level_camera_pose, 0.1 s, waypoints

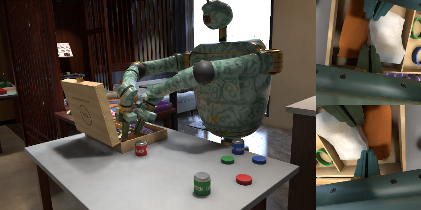R -170 378 1163, -14 97 19, 60 24 -76, 3. L -121 385 1212, -48 87 -10, -59 -24 77, 2. Base. Camera 437, -1 21 98, 100 5 0
R457595541486597519560524424003 L470596553452587490441476577002 B500500500

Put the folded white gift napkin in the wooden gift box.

R459596538490598515561518423005 L472597550456589486440482578000
